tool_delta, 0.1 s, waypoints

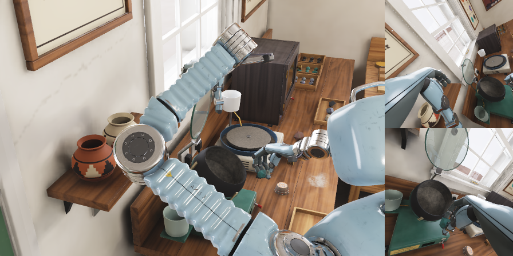R 237 844 1208, -19 98 -11, -55 -2 83, 20, tips 16 73 128, 26 111 127, 6 107 127, -11 104 122, -28 107 106. L 31 461 993, 0 100 0, 41 0 -91, 108, tips 16 -23 126, 25 -155 127, 6 -155 127, -11 -156 122, -28 -156 103. Camera 1091, 0 49 87, 100 1 0

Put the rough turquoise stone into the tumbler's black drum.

R563541483499512504485t502518494i498486497m500491497r500500500l500500500 L500500500500500500500
